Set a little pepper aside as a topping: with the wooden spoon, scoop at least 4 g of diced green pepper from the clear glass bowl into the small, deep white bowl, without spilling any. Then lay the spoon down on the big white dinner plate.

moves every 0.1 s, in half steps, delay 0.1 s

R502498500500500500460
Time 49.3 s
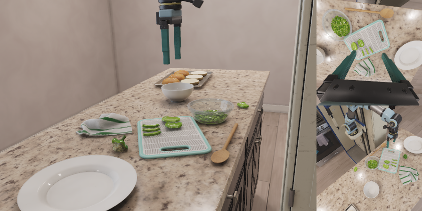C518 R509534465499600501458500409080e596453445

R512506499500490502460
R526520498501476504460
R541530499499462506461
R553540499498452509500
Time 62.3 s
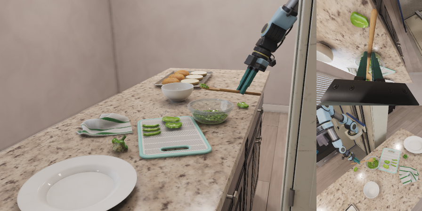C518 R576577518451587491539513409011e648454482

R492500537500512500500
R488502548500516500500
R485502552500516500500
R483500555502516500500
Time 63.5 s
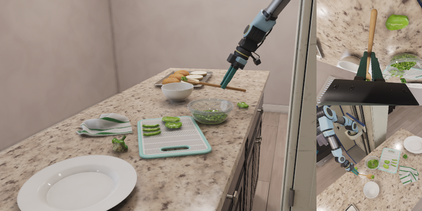C518 R565579550451587508506512401011e636462492

R477500552502518498500
R480496549501516496500
R485494542502514491500
R495486532504508481500
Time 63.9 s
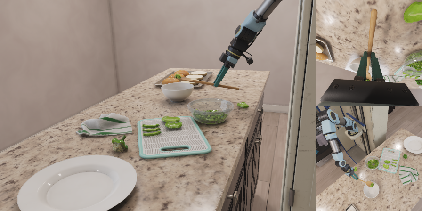C518 R560579561454588514494512401011e628466495

R502476520504504472500
R506470509505502466500
R509468502506502464500
R506468501506500464500
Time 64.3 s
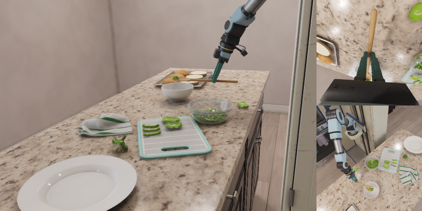C518 R560575567471594518492517402011e614465489

R504468499504500462500
R498468500504498462500
R494470499506498464500
R492472502511496467500
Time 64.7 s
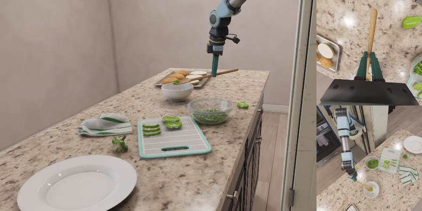C518 R560568567498598522498522402011e600466482

R493476504518490470500
R493478508523486475500e453506461
R494480510526484478500
R494482510527482482500
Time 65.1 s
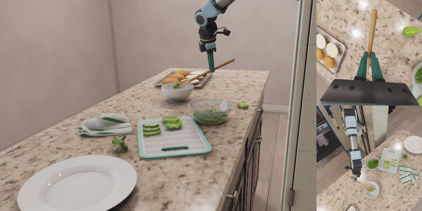C518 R559563568517592534510533406011e590469475

R493484508527482484500
R493484506527482484500
R491484506527482482500
R491484504527482482500
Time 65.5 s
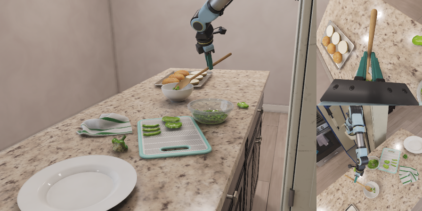C518 R557560570523581554527548417011e583468466

R490486502527482484500e465510452
R492486500527482484500e469510453
R492486500527482484500e470512457
R491488498522484487500e474512465
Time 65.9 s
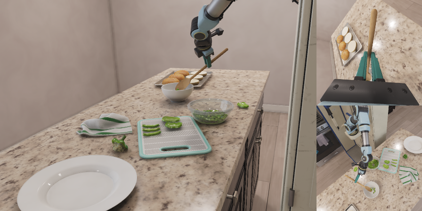C518 R555557570523565572544559432011e576470456

R493490497516488490500e480510476
R498494498509494494500e491506488
hold
hold
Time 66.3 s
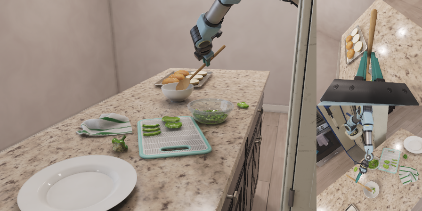C518 R553555570521554581554563444011e572472450

hold
hold
R504484499492510502500e527480529
R507470496482518502500e552468552
